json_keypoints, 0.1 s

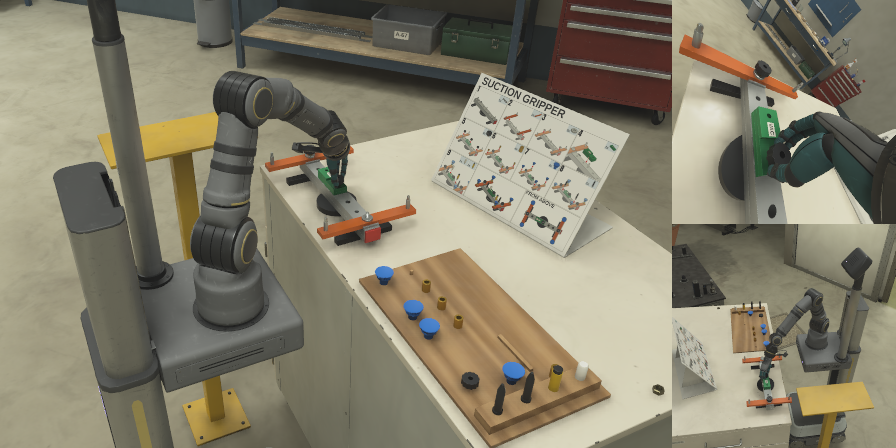R 427 284 980, -1 -1 -100, 69 72 -1, 23, tips 10 22 104, 21 57 105, 6 58 105. Base. Camera -215 -1050 1885, 35 74 -57, 90 -43 1
{"arm": {"points": [427.8, 285.5, 1100.1, 411.9, 269.0, 980.4, 441.4, 299.9, 979.9], "thumb": [9.8, 22.2, 104.0], "index": [21.3, 56.7, 104.8], "middle": [6.4, 58.3, 105.2]}, "base": [0.0, 0.0, 0.000]}

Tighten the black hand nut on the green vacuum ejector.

{"arm": {"points": [427.1, 285.8, 1100.7, 415.0, 278.6, 980.7, 439.4, 291.8, 980.7], "thumb": [17.8, 48.2, 94.0], "index": [18.7, 43.9, 100.8], "middle": [5.0, 43.0, 99.0]}}
